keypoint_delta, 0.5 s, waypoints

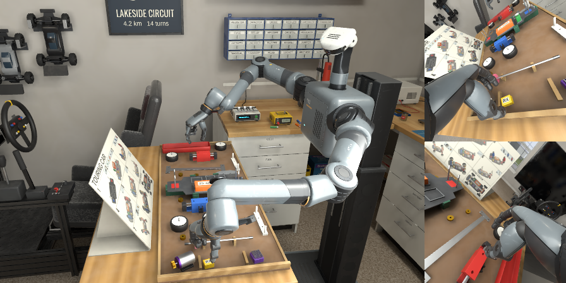R -75 603 1357, 0 100 0, -95 0 -31, 29, tips 17 15 123, 26 77 124, 6 44 75, -13 41 67. L -11 666 707, -1 100 0, 49 1 -87, 52, tips 16 -12 123, 27 -81 125, 6 -81 125, -13 -40 67. Base. Camera 737, 0 41 91, 100 -1 0

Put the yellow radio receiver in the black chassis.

R500500500504500502495500499t500500500i500500500m500499500r500500500 L500500500507500488493500513t501524499i502477499m500537456r500500500 B500500500
